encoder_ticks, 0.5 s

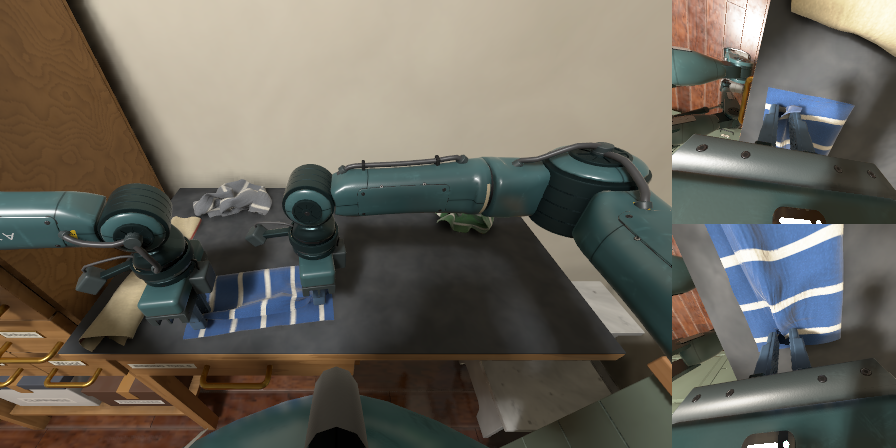R joints 88 10 -95 98 88 -85 -10, 388 31 880, -1 -1 -100, 99 13 -1, 16. L joints 106 59 -117 129 -92 75 -14, 343 221 882, -1 0 -100, 99 12 -1, 16. Torso joints 355. Base. Head 0 42. Camera 113 0 1290, 74 0 -67, 0 -100 0
3048,2166,963,3163,3044,1080,1936,16,3249,2715,722,3521,1005,2900,1889,16,355,0,0,2048,2049,2527

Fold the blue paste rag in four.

3048,2171,964,3192,3041,1078,1960,30,3249,2723,722,3542,999,2903,1903,30,355,0,0,2048,2048,2527
